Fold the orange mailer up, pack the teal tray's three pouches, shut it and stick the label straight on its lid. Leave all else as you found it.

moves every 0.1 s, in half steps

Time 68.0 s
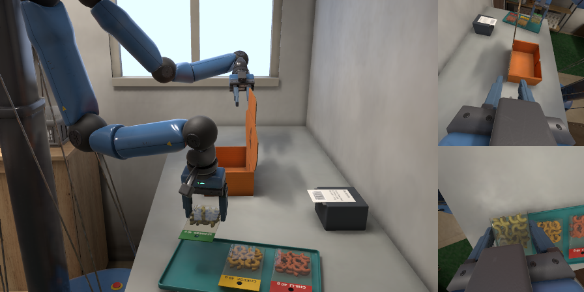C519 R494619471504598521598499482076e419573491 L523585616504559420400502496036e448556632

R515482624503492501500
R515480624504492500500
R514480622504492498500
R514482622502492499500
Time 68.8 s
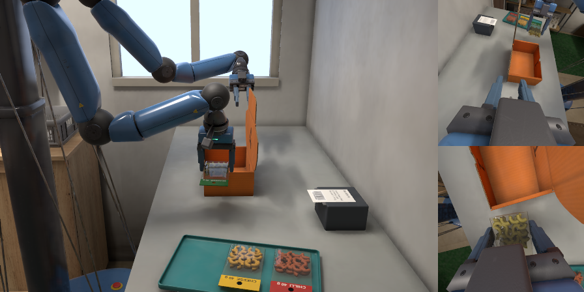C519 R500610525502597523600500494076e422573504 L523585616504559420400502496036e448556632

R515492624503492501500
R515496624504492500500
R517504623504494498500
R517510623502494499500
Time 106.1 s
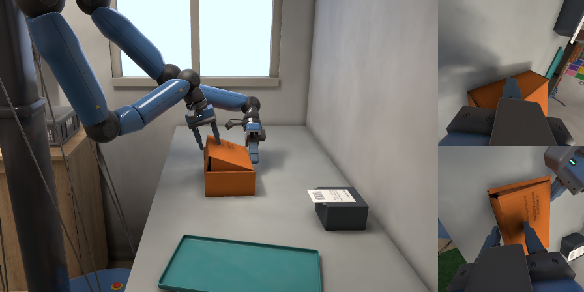C519 R493611572524597501597476503051e420577522 L532628577503570428503428430000e455559613

R485526500499500533500
R489534500500500520500
R493532499
R497526499
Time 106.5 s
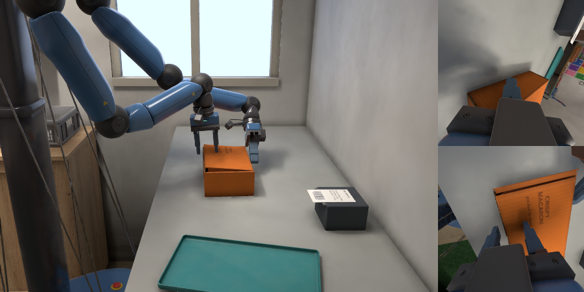C519 R491617572508600500600492503051e424575523 L532628577503570428503428430000e455559613

R497520499
R500512500501500502500
R500508500
R500504500
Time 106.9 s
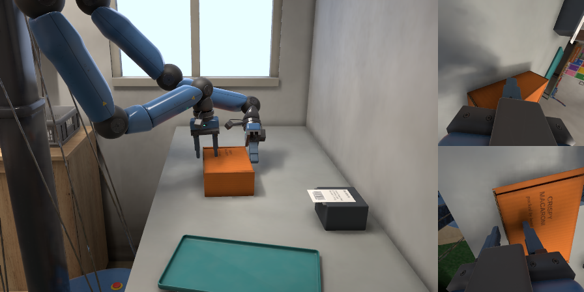C519 R491620571507600501600493504050e424575523 L532628577503570428503428430000e455559613

R500504500
hold
hold
R516472482501498493500 L500466530504506490528
R536442461505496485500 L497434560509512479500
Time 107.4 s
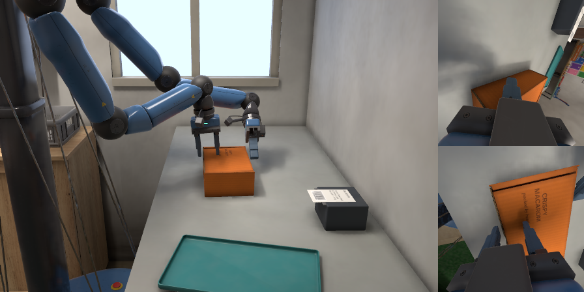C519 R493616569511599502599489505050e424576522 L532623581505571430496430429000e453561614

R557444439510496478500 L491436547515524468500
R571466420512494471500 L487450516522538458500
R578478411512492467500 L482458499526546454500
R579480410514492466476 L476464495527548456500
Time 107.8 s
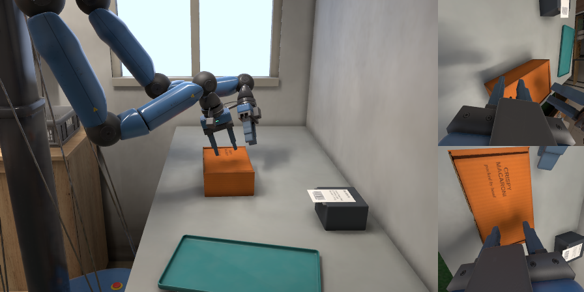C519 R509608552532594512594467507050e422578514 L528612585510580441456450425028e444568614

R581482410514494466500 L470468495528550458500
R579484410512494467500 L465470495528550458500
R578488413511494465500 L461470495529550462500
R578494413513494464500 L458472494531552465500
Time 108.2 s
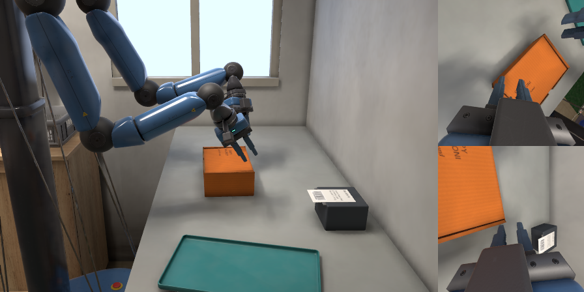C519 R527606532553582523583444507026e420580506 L521605584516588456419485443028e435573610

R579500410514492466500 L460476493531556470500
R579502408514492466500 L463482494533556475500
R579506410514494466500 L468504496534558488500
R578508411514494466500 L474530500533556501500
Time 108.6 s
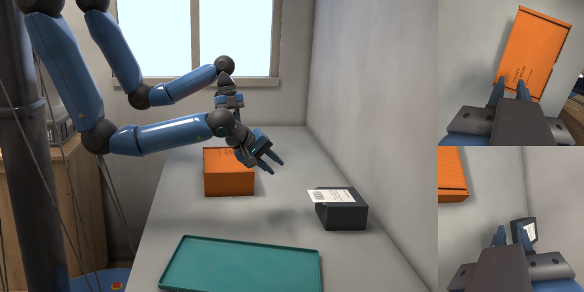C519 R544606512570563535566425504026e423579499 L513604583513595473402508482028e430576606

R578508413512494467500 L487526501519536505500
R573508415512494467500 L496510502508514503500
R546504444508496477500
R517500478
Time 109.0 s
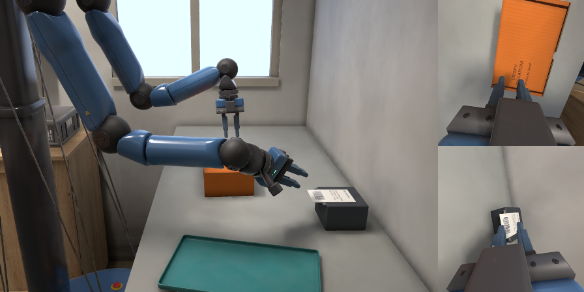C519 R557608497579546542550413501026e433575492 L512606583508597478400507494028e432575605

hold
hold
hold
R501502502
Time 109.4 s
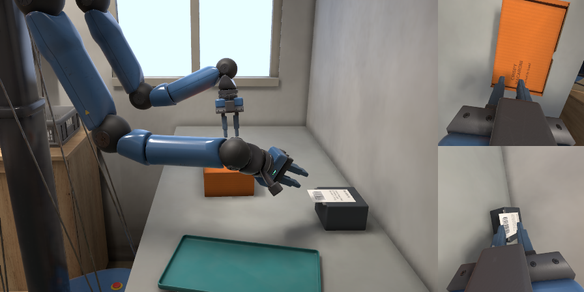C519 R557608498579546542550413501026e433574492 L511606584508597478400507494028e432575605

R505518502
R511550506
R520564507
R529546503
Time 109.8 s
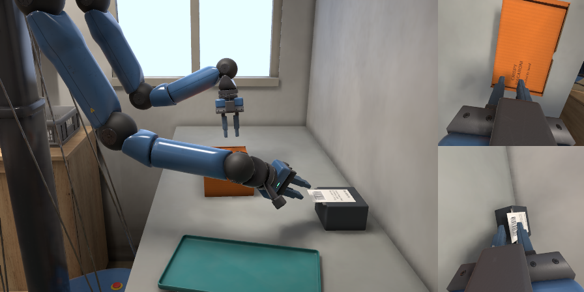C519 R560618499579546542550413501026e437572492 L512606583508597478400507494028e432575605

R537522500
R539508499
R530500500
R515492500
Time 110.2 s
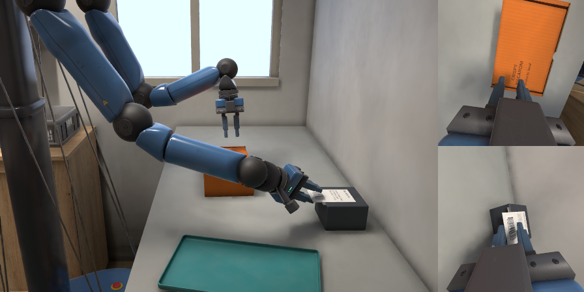C519 R567620499579546542550413501026e447566490 L512606583508597478400507494028e432575605

R503488501500500500488
R498486501
R496490500500500500474
hold
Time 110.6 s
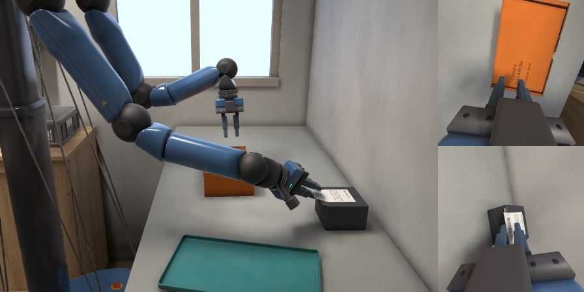C519 R567617499579545542550413501017e446567490 L512606583508597478400507494028e432575605

R500500500
hold
R503484501
R504452500
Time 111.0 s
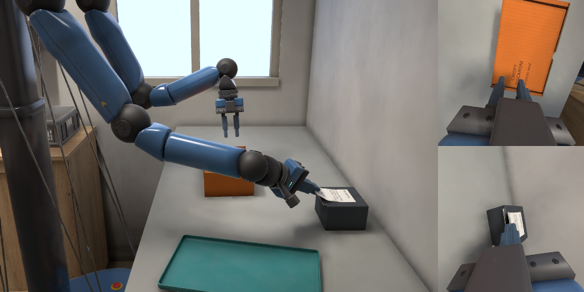C519 R567616499579546542550413501000e446567490 L512606583508597478400507494028e432575605

R503420503
R498394510
R475402528
R438446559500498500500
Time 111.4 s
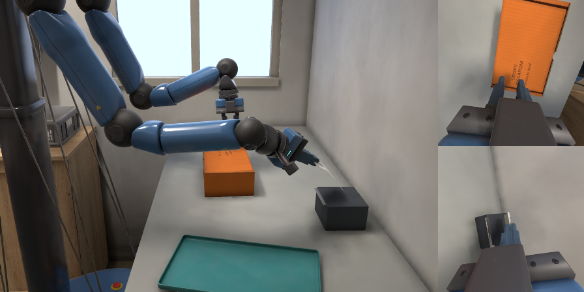C519 R564595503579546541550413501000e441570492 L512606583508597478400507494028e432575605

R410484581
R403498590502498499500
R402502591
R401504589500496500500
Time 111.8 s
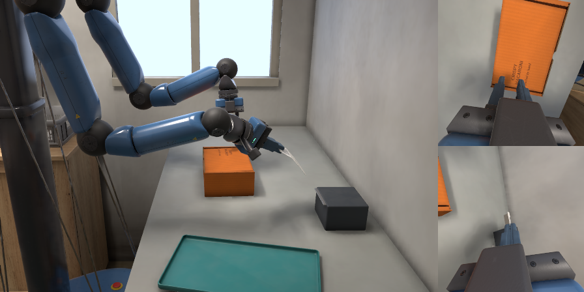C519 R542594523578546542550413501000e420580500 L512606584508597478400507494028e432575605

R403504589
R405502588
R405502588502496499500
R403502589
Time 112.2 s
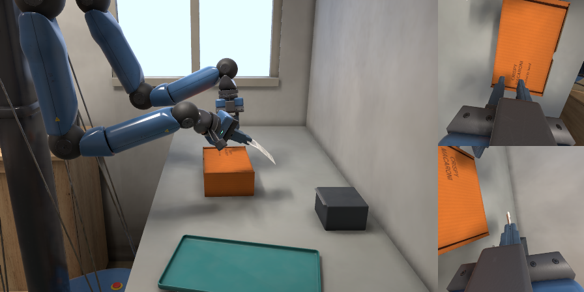C519 R523594539578546544550413502000e400583502 L512606583508597478400507494028e432575605

R403502589
R403502589500498500500
R423502569500496500500
R463500535
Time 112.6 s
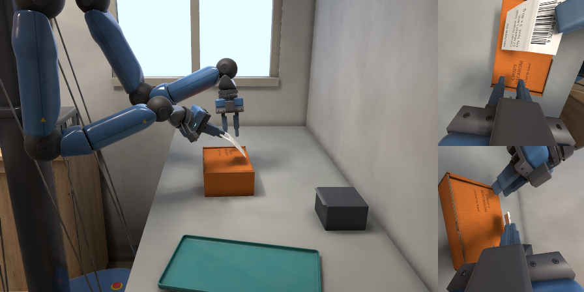C519 R502595558577546545550413503000e387583497 L511606583508597478400507494028e432575605

hold
hold
hold
hold
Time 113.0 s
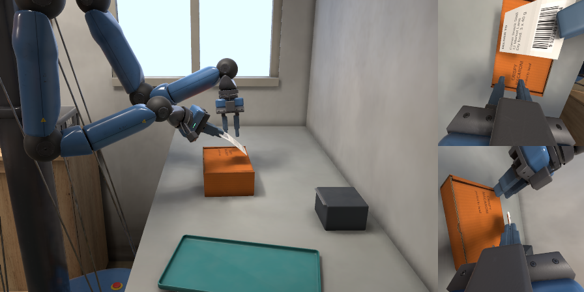C519 R502595558577546545550413503000e387583497 L512606583508597478400507494028e432575605

hold
R497500499
R497500499
hold
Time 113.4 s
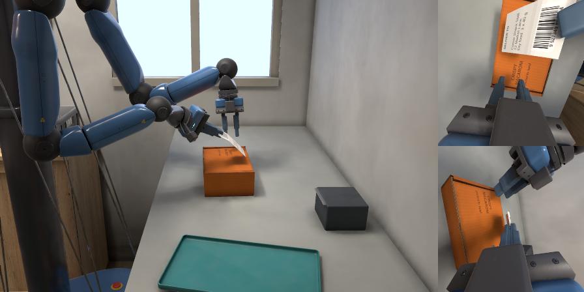C519 R502595558577545545550413503000e386583497 L512606583508597478400507494028e432575605

hold
R498514501500502500500
R494530502
R494536500
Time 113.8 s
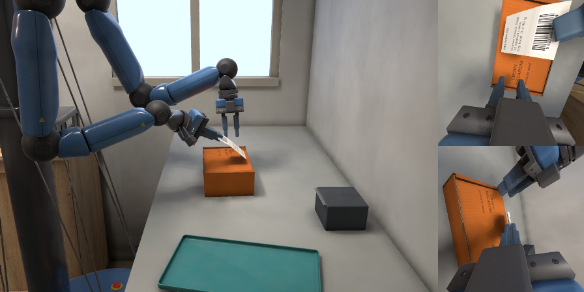C519 R501599558577546545550413503000e386582496 L512606583508597478400507494028e432575605

R493536499
R488536498
R483534501
R483534501
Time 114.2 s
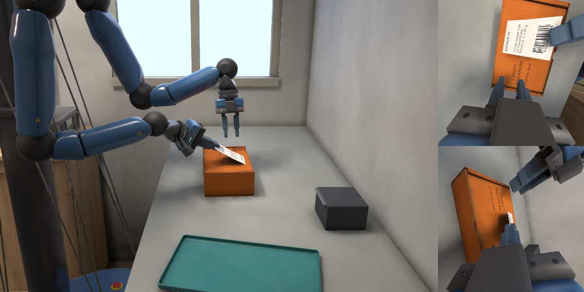C519 R499607558577545545550413503000e383582495 L512606583508597478400507494028e432575605

R484534498
R488530498
R491526499
R494522500
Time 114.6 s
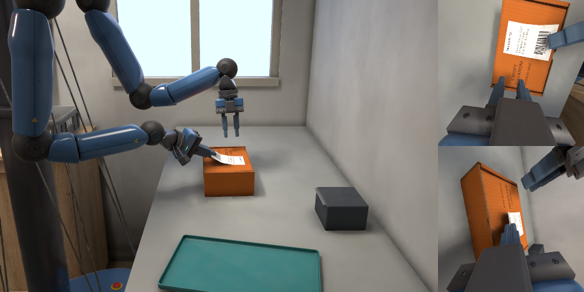C519 R496614558577545545550413503000e381582493 L512606583508597478400507494028e432575605

R497516499
R498508501
hold
hold
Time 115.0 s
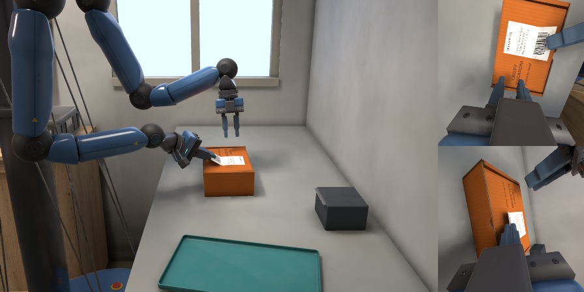C519 R496615558577545545550413503000e381582493 L512606583508597478400507494028e432575605

L501504461510500502500
L503510419520498507500
L505512403525498509500
L505514409525500507500
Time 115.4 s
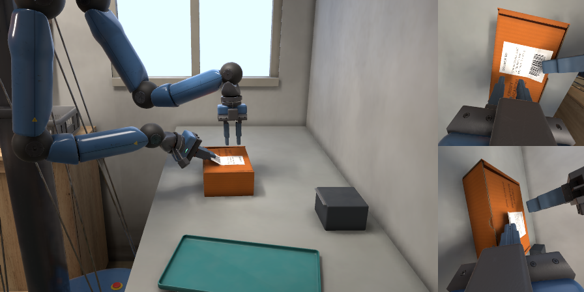C519 R496615558577545545550413503000e381582493 L512608570503599490400503494028e436572597

L504530431519500505500
L500548459512500504500
L499544481
L500530496
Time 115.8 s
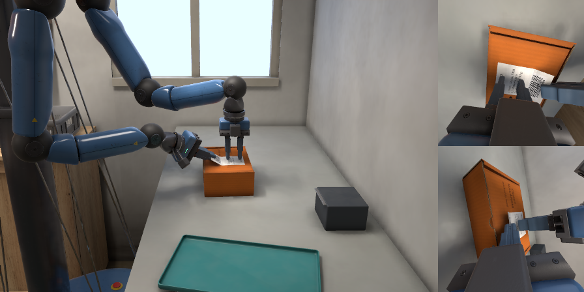C519 R496615558577546545550413503000e381582493 L513617559500600500400500494028e440568589

L501522502
R500500500500500500513 L498518501
L500516500
hold
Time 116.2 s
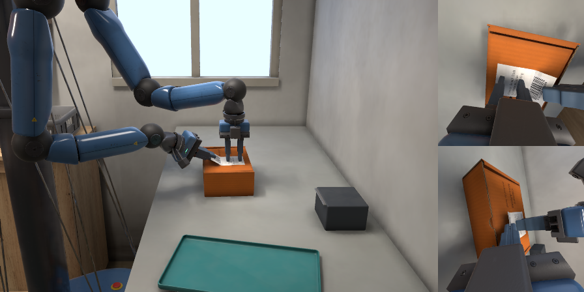C519 R496615558577545545549413503006e381582493 L513618559501600500400501494028e440568590

hold
hold
hold
R498498496
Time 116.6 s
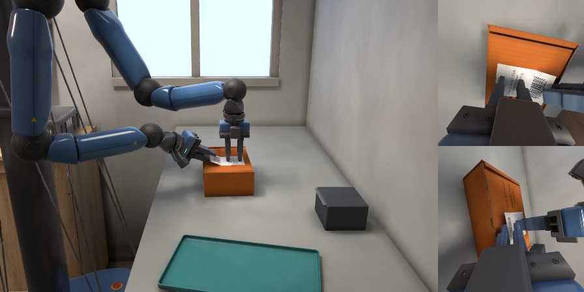C519 R496615558577545545550413503013e381582493 L513618559500600500400500494028e440568590

R483486485
R468470470500500500540 L498514501
R473460440500500500540 L498502501501500497500
R487454412500500500540 L494490500500500496500
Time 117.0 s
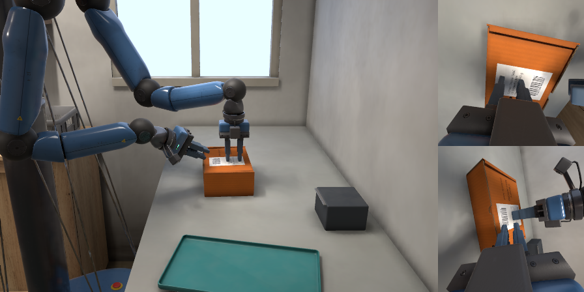C519 R490608548577546545550413503013e373580490 L513618559501600500400501494028e439569590

R494450403500500500540 L464484498500500494500
R494448403500500500540 L436488498
R493448401500500500533 L450504499501500502500
R494452407 L480516500500500506500
